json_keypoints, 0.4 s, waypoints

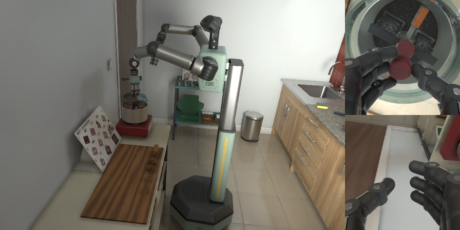R 554 -396 466, 27 9 -96, -28 96 1, 19, tips 0 -19 145, 23 17 147, 0 18 147, -23 17 146. L 604 5 322, 0 3 -100, 50 -87 -3, 25, tips 0 20 145, 23 -14 145, 0 -23 148, -23 -14 145. Base. Camera 55 1762 1016, 13 -90 -43, -99 -16 5
{"right": {"points": [522.2, -406.3, 581.3, 559.6, -414.7, 465.9, 548.7, -377.1, 466.3], "thumb": [0.0, -19.3, 145.0], "index": [23.0, 17.3, 146.5], "middle": [0.0, 17.6, 146.5], "ring": [-23.0, 17.4, 146.3]}, "left": {"points": [604.0, 0.7, 441.9, 615.2, -15.0, 321.3, 592.7, 24.5, 322.7], "thumb": [0.0, 19.8, 144.9], "index": [23.0, -14.2, 145.4], "middle": [0.0, -23.4, 147.6], "ring": [-23.0, -14.1, 145.0]}, "base": [0.0, 0.0, 0.000]}

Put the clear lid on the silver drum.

{"right": {"points": [522.2, -405.0, 581.4, 559.6, -413.5, 466.0, 548.6, -375.6, 466.4], "thumb": [0.0, -19.4, 145.0], "index": [23.0, 17.2, 146.6], "middle": [0.0, 17.9, 146.6], "ring": [-23.0, 17.4, 146.2]}, "left": {"points": [605.3, -8.1, 432.7, 613.3, -17.9, 312.3, 598.0, 8.9, 313.1], "thumb": [0.0, 9.8, 141.9], "index": [23.0, -13.4, 145.4], "middle": [0.0, -9.9, 143.7], "ring": [-23.0, -13.7, 144.8]}, "base": [0.0, -0.1, 0.000]}
